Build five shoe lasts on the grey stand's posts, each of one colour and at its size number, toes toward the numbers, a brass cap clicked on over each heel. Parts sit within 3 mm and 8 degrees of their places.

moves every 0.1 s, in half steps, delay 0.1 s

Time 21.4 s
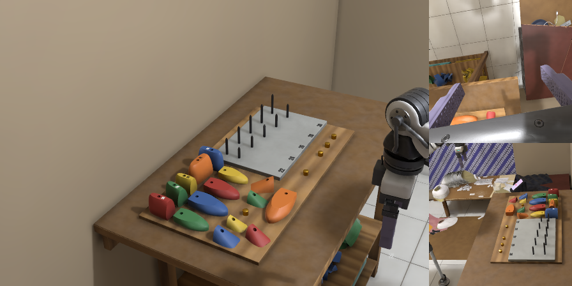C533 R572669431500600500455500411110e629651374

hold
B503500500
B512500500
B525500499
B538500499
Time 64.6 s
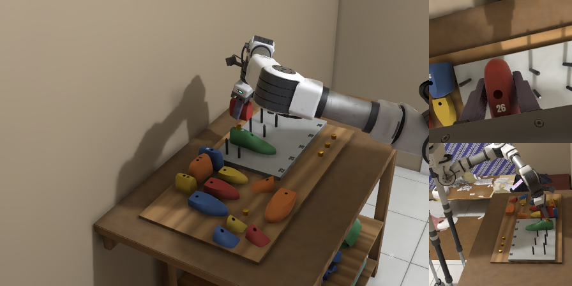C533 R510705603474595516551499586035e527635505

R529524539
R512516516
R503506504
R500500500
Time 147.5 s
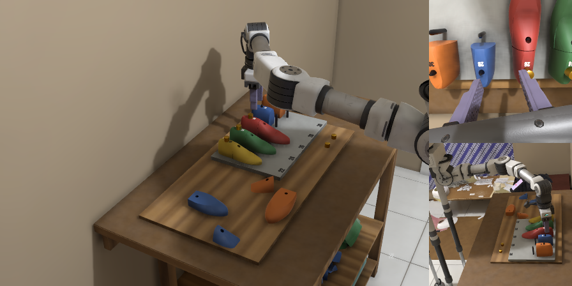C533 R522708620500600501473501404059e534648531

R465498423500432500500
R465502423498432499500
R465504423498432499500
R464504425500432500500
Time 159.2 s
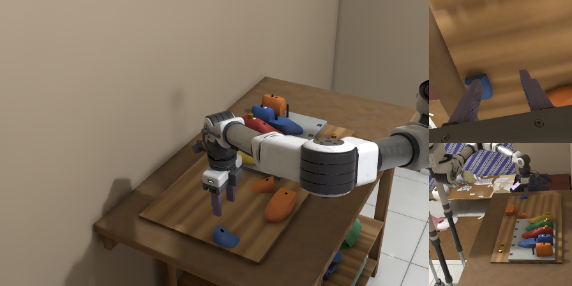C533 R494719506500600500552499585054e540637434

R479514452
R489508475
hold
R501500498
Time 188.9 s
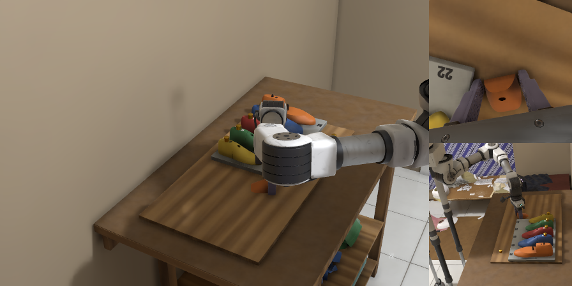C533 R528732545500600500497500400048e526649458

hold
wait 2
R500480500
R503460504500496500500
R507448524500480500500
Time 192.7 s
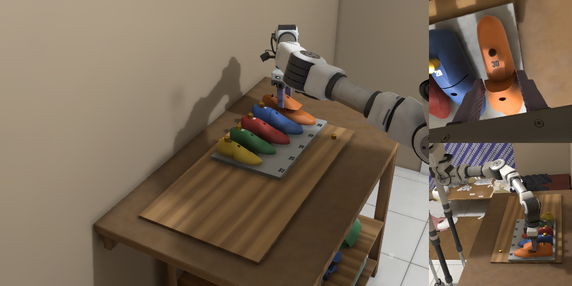C533 R547717637501600500552500586047e548646548

R500524500502498501500
R500520500
R500510500500500500500
R500504500
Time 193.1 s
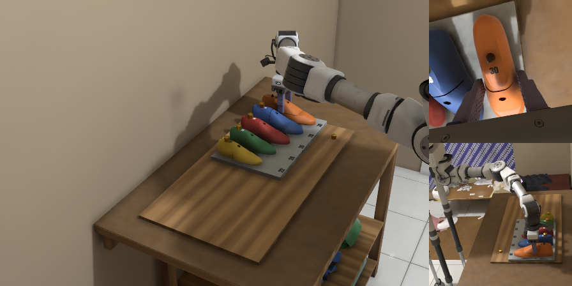C533 R547721637500600501551499586047e547648548

hold
hold
R500500500500500500514
R500500500500500500510
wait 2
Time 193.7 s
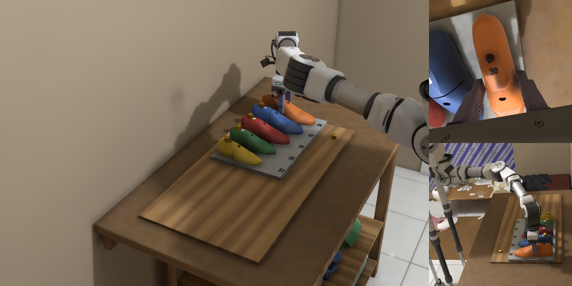C533 R547721637500600500551500586049e548649548

hold
hold
hold
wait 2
R500478500
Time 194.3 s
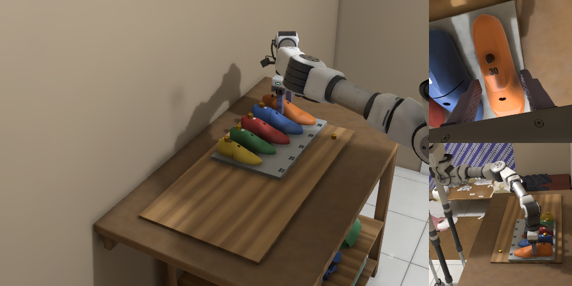C533 R547721637500600500551500586057e548649548

R500456500
R505444496
R513446489502500501469
R535466469503500504500
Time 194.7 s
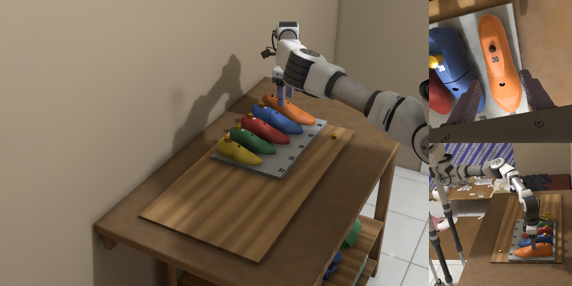C533 R547712636500600501551499586057e547645547

R558486450503500506500
R570502436505500507500
R576512430505500507500
R577518431504500509500
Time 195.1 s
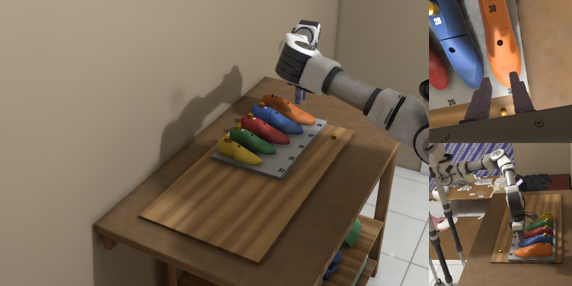C533 R560710625495600504551499586026e542636539

R578522434504502509500
R576530435505502507500
R569534438505500507500
R549534454
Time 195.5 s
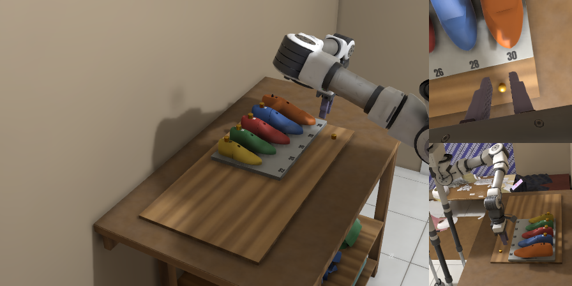C533 R577715611488599508552499585026e540630533

R531530474501500503500
R514520487
hold
hold
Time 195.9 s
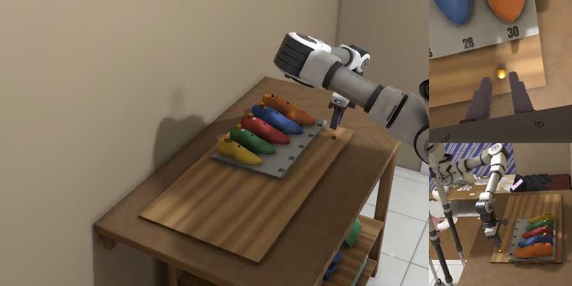C533 R582720606486599509552500585026e541629534

hold
R500512500
R500524500
R500536500
R500542500
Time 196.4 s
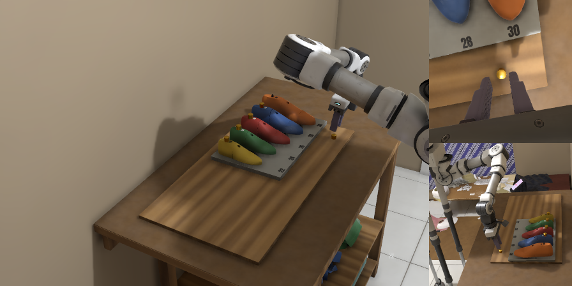C533 R583723606486599509552500585026e541631534

R500536500
R500524500
R500512500
hold
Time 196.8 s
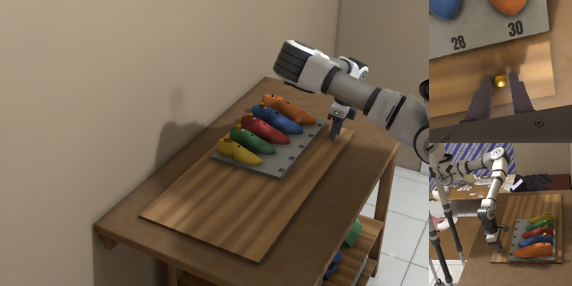C533 R583730606486599509552500585026e541635536

hold
R500500500500500500481
hold
hold
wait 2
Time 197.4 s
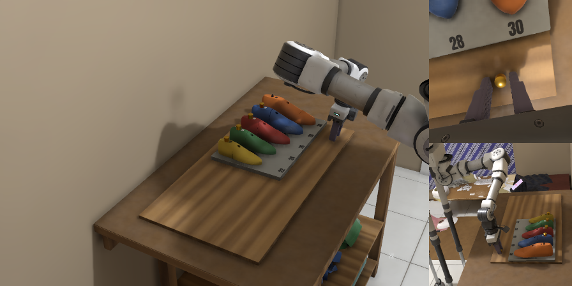C533 R583731606486599509552500585019e541635536

hold
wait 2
R497478501
R492454507
R474434522
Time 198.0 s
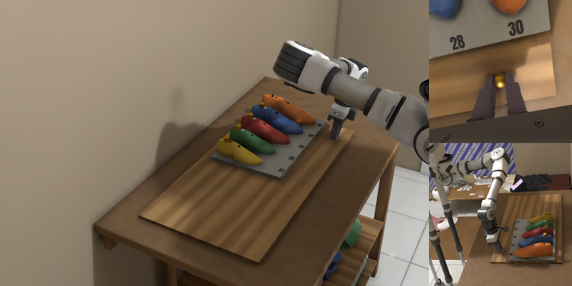C533 R582729606486599509552500585015e541634536

R455426539
R439432551
R428444558
R423458564
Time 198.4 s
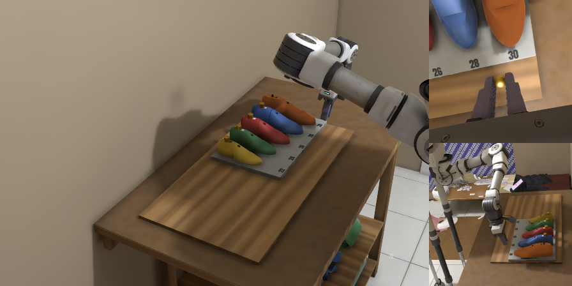C533 R573714613486599509552500585015e541629533

R421466568
R418474569
R417480570
R415488570
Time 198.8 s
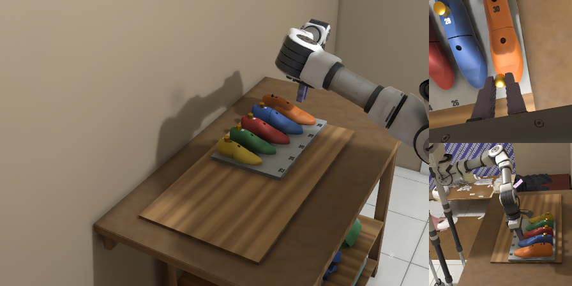C533 R556706628486599509552500585015e542632537

R420496565
R440508549
R463516534
R481514517
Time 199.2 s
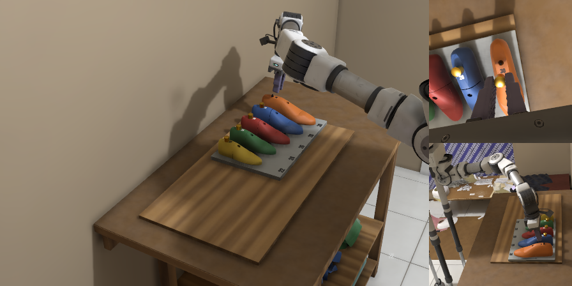C533 R540705641487599509552500585015e547639546

hold
hold
hold
R500504500
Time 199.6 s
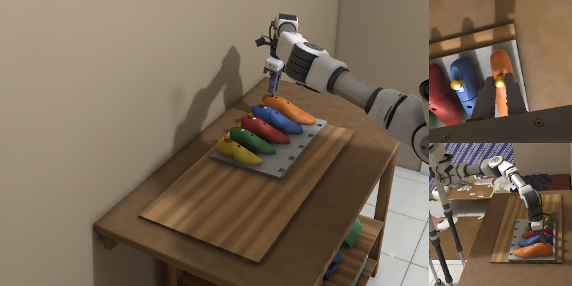C533 R537707643486599509552500585015e549641548

R500510500501498498500
R500516500
R500516500
R500516500
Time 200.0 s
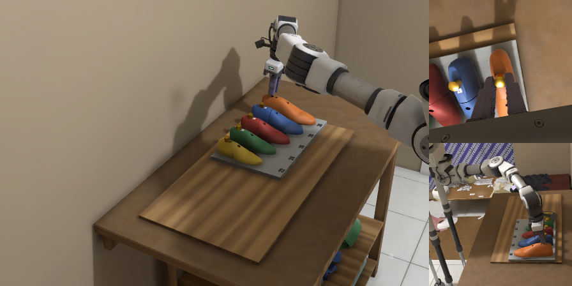C533 R537709643486599510551499586015e548642548

R500514500
R500514500
R500516500
hold
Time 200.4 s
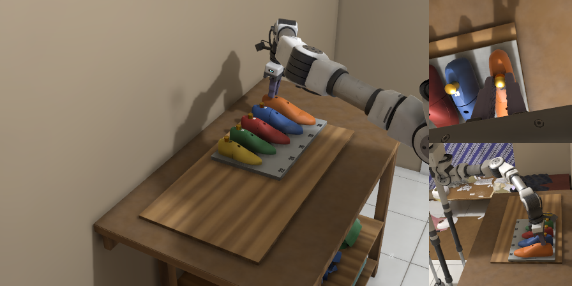C533 R537711643486599510551499586015e548643548

hold
R500506500500500500500
R500498500
R500496500
hold
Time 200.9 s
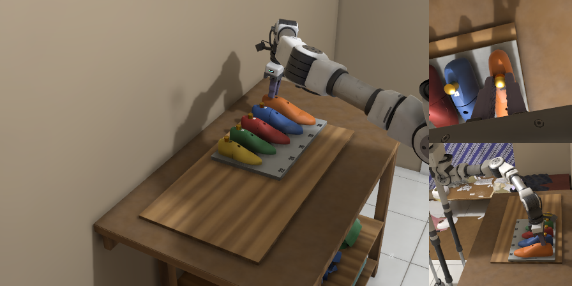C533 R537711643486599510551499586015e548643548

hold
R500496500500500500514
R500496500500500500509
hold
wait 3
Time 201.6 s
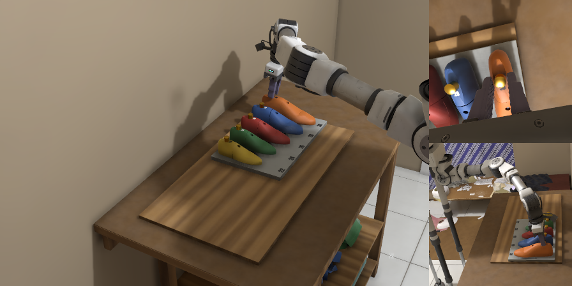C533 R537711643486599510551499586024e548642548

hold
hold
hold
R500482500
R503462502500500500536
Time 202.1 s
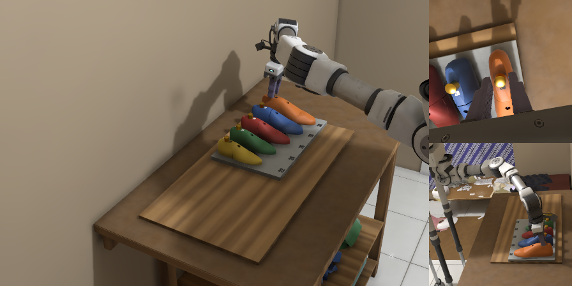C533 R537711643486599510551499586024e548642548

R519444504
R538436505
R555432508
R563430510
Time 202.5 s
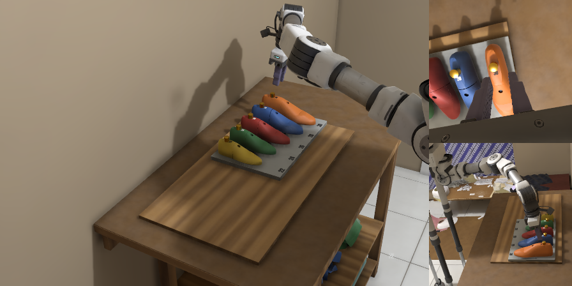C533 R543698644486598510551499586031e550637548

R566434509
R563442510
R552460509
R534480505
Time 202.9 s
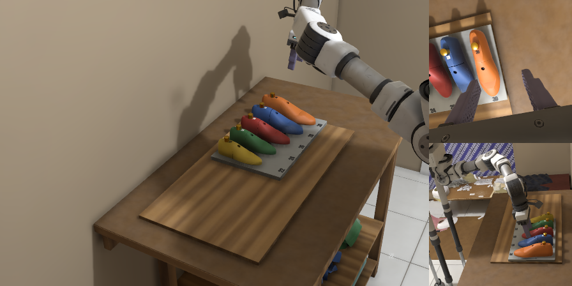C533 R557685646486599510551499586060e556629550

R517494503
hold
hold
R500500500
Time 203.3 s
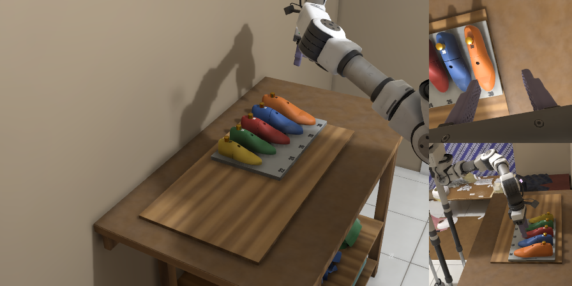C533 R560683647486599510551499586060e558628552

hold
hold
hold
hold
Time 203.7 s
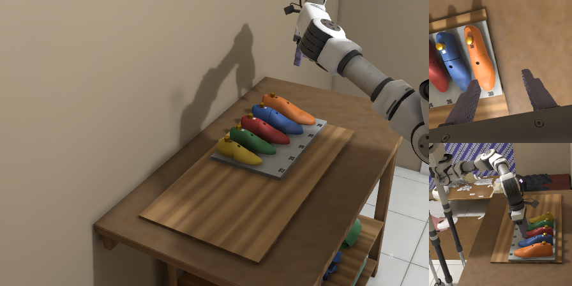C533 R560683647486599510551499586060e558628552

hold
hold
hold
hold
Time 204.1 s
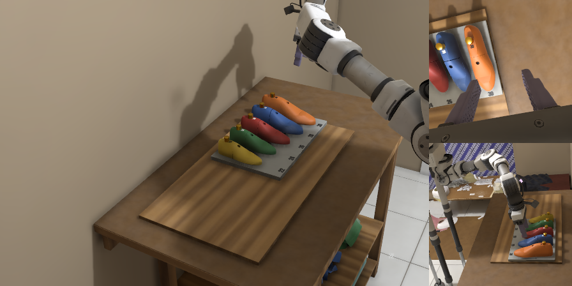C533 R560683647486599510551499586060e558628552

done
